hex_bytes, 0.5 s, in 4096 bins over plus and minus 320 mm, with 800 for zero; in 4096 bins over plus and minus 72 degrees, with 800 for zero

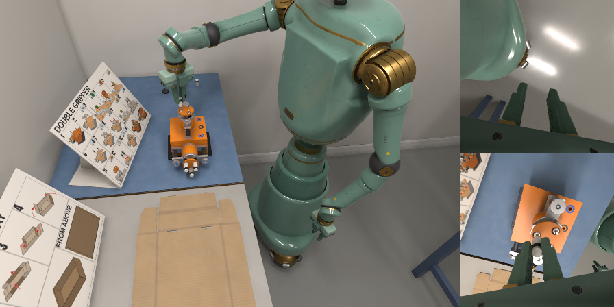R -163 609 867, 1 100 0, 78 0 63, 13. L 430 1155 640, 0 100 0, 40 0 -92, 30. Base. Camera 1638, 2 71 70, 100 -3 0

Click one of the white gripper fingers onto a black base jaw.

8027FA85580080D807FFF800800800800800800BB3800800800
